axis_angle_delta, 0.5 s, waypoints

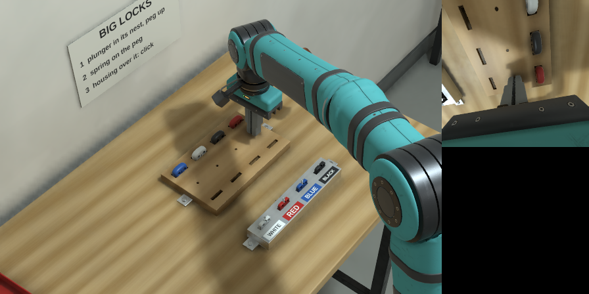R 770 -35 36, 0 0 -100, 92 40 0, 3. Camera -210 479 1141, 63 -28 -72, -43 -90 -3

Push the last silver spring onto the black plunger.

position: -0.1 -0.1 2.1; rotation: -0.36 -0.93 -0.01 0.1; gripper: 0.0
